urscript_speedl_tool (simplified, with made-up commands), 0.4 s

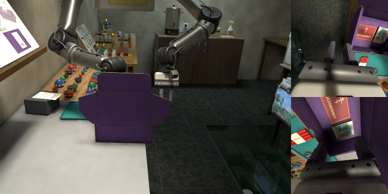R -111 419 869, 0 100 -1, -13 -1 -99, 79. L 96 380 908, 0 94 -34, -100 0 -1, 26. Base. Camera 1340, 1 38 92, 100 -4 0

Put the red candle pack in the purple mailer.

right: speedl(in_tool([-0.007, -0.199, -0.026, 0.00, 0.00, 1.52]), a=5)
right: rq_move(67)
left: speedl(in_tool([0.000, 0.000, 0.000, 0.00, 0.00, 0.00]), a=5)
left: rq_move(184)
set_base([0.000, 0.000, 0.000])
